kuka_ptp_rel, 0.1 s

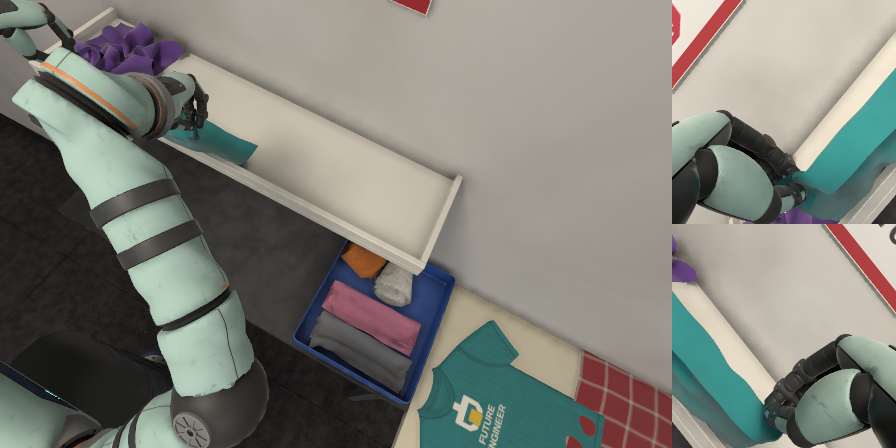R joints 144 61 -82 79 131 -103 75, 513 -118 1373, 18 3 -98, 97 15 18, 0, tips 14 39 101, 17 46 104, 4 46 104. L joints 131 53 -57 77 125 -122 87, 513 100 1373, 18 -3 -98, -97 15 -18, 0, tips 13 -36 103, 18 -48 105, 4 -46 104. Torso joints 215. Base. Camera 272 -413 1776, 45 11 -89, 45 -89 12

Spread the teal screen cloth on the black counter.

R: PTP_REL {A1 1.30, A2 0.71, A3 -0.22, A4 1.01, A5 1.20, A6 -1.25, A7 1.59}
L: PTP_REL {A1 1.15, A2 0.84, A3 -0.23, A4 1.14, A5 1.48, A6 -0.71, A7 1.05}
